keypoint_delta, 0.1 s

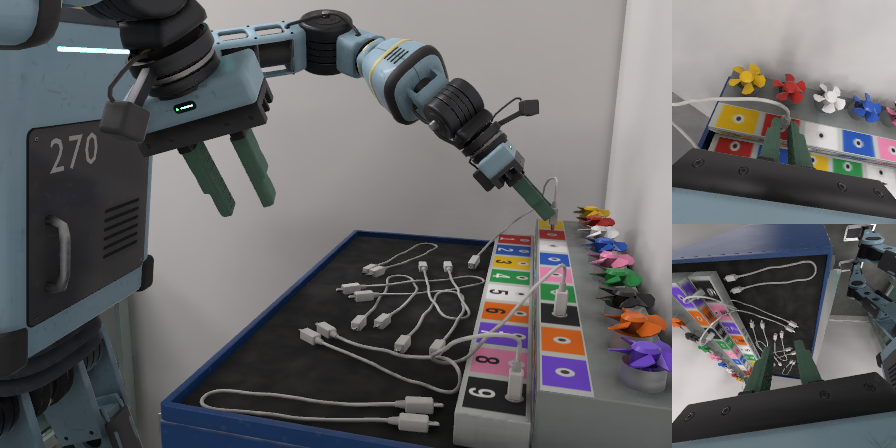R -83 113 568, 32 87 38, -95 27 18, 30. L 319 210 949, 67 71 -21, -29 -1 -96, 11. Base. Camera 310, 0 24 97, 100 0 0

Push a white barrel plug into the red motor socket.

R500499500500500500500500500 L500507500504499511497499490 B500500500
